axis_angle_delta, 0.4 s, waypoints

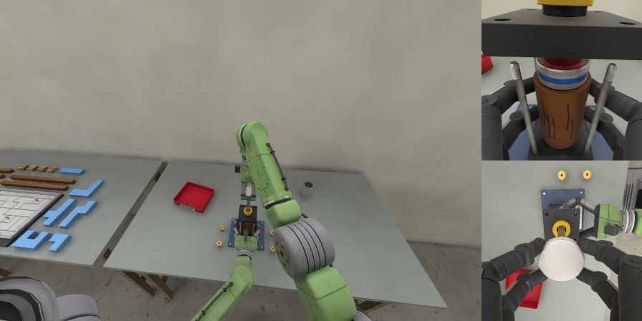R 560 19 320, -1 1 -100, -100 1 1, 32, tips 20 -24 145, 18 24 145, -18 23 145, -18 -23 145. L 554 19 93, 97 -1 -25, -1 -100 0, 46, tips 19 31 146, 18 -31 146, -18 -31 146, -18 31 146. Base. Camera 120 9 848, 76 7 -64, 10 -100 0

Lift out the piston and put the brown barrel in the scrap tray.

right position: 0.2 -3.5 5.1; rotation: -0.56 -0.83 0.00 0.2; gripper: 1.7; thumb: -0.1 3.0 -1.5; index: 0.0 -4.4 -2.5; middle: 0.0 -4.1 -2.3; ring: 0.0 4.2 -2.4
left position: 0.0 0.0 0.0; rotation: -0.48 -0.87 -0.11 0.2; gripper: 3.1; thumb: 0.0 -3.4 -1.4; index: 0.0 4.9 -2.6; middle: 0.0 4.8 -2.5; ring: 0.0 -4.8 -2.4
base: 0.0 0.0 0.0
